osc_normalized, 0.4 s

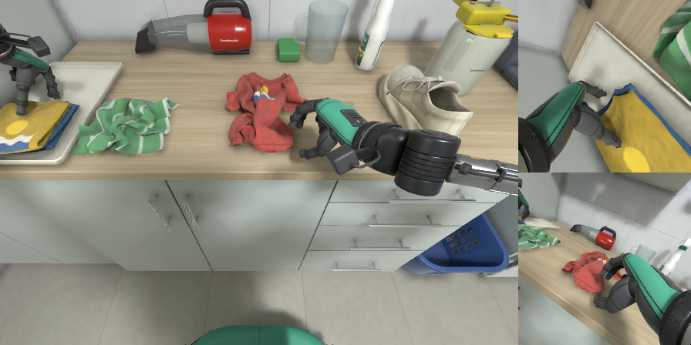R 470 -80 954, 34 42 -84, 87 20 45, 42, tips 15 18 124, 24 75 125, 6 76 125, -10 40 66, -22 39 59. L 631 534 917, -27 31 -91, -96 0 28, 94, tips 15 9 124, 24 -98 127, 6 -102 126, -10 -40 66, -22 -39 60. Base. Head 0 46. Camera 132 0 1291, 60 0 -80, 0 -100 0

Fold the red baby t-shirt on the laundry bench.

[0.000, 0.000, 0.000, 0.000, 0.000, 0.000, 0.12, 0.000, 0.000, 0.000, 0.000, 0.000, 0.000, 0.000, 0.000, 0.000, 0.000, 0.000, 0.000, 0.000, 0.000, 0.000, 0.006, 0.000, -0.006, 0.000, 0.000, 0.000, -0.93, 0.000, 0.000, 0.000, 0.000, 0.000, 0.000, 0.000, 0.000, 0.000, 0.000, 0.000, 0.000, 0.000, 0.000, 0.000, 0.000, 0.000, 0.000, 0.000, 0.000]
